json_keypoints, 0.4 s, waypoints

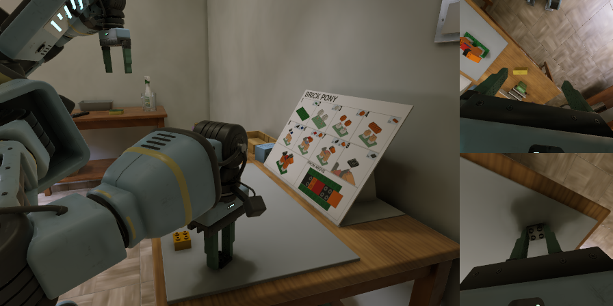R 286 -562 20, -1 0 -100, -100 -4 1, 31. L 478 52 334, 0 0 -100, 0 100 0, 110. Base. Camera -32 -850 347, 73 61 -30, 64 -77 0
{"right": {"points": [286.6, -562.7, 140.3, 311.2, -561.5, 20.1, 260.4, -563.4, 20.5]}, "left": {"points": [477.7, 51.9, 454.3, 477.7, 116.8, 334.3, 477.7, -13.2, 334.4]}, "base": [0.0, 0.0, 0.000]}

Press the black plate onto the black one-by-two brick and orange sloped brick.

{"right": {"points": [293.2, -554.9, 170.0, 312.4, -554.1, 49.9, 272.8, -555.2, 50.1]}, "left": {"points": [477.6, 51.8, 454.3, 477.7, 116.7, 334.3, 477.7, -13.3, 334.4]}, "base": [-0.3, 0.2, 0.000]}
